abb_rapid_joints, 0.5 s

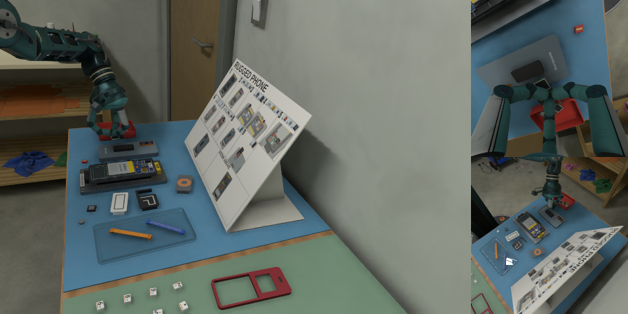R joints -29 39 38 -39 -87 -74, 532 172 42, 0 0 -100, -31 95 0, 8, tips 0 -11 137, 11 7 137, -11 6 137. Torso joints 775. Base. Camera 192 -693 498, 61 62 -49, 75 -66 9
MoveAbsJ [-29.0,39.3,38.0,-39.1,-87.0,-73.6], vmax, fine, tool0;
g_MoveTo 7.9;
Set_thumb [0.0,-11.2,136.9];
Set_index [11.4,6.6,136.8];
Set_middle [-10.7,6.2,137.2];
Set_torso [774.9];
Set_base [0.0,0.0,0.0];

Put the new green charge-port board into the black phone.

MoveAbsJ [-25.7,23.6,67.4,-40.2,-96.9,-82.7], vmax, fine, tool0;
g_MoveTo 0.0;
Set_thumb [0.0,-1.2,129.8];
Set_index [-1.6,-1.4,126.7];
Set_middle [2.3,-1.8,126.2];
Set_base [0.2,0.0,0.0];
